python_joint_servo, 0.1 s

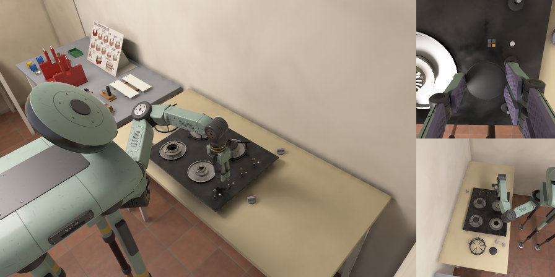R joints -49 103 72 125 69 97 -80, 577 -105 937, 1 1 -100, 1 -100 -1, 46. Torso joints 615. Base. Camera -51 -806 1972, 48 58 -66, 72 -69 -8
arm.servo_j([-0.849, 1.806, 1.249, 2.184, 1.202, 1.692, -1.404])
arm.gripper.move(0.046)
torso.move(0.615)
base.move(0.000, 0.000, 0.000)

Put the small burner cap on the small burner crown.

arm.servo_j([-1.009, 1.790, 1.220, 2.237, 1.186, 1.707, -1.299])
arm.gripper.move(0.036)
